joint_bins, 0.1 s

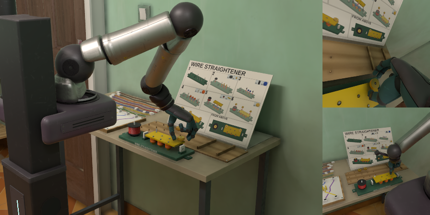R joints 47 68 50 124 50 -65 -47, 466 -62 53, 0 0 -100, 77 -64 0, 39, tips 15 20 124, 23 74 125, 6 73 125, -10 40 66, -22 39 59. Torso joints 767. Base. Camera -634 -1068 632, 67 68 -30, 71 -70 0

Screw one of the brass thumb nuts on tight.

138 124 122 125 103 164 107 102 128 128 128 128 128 128 128 128 128 128 128 128 128 128 128 128 128 128 128
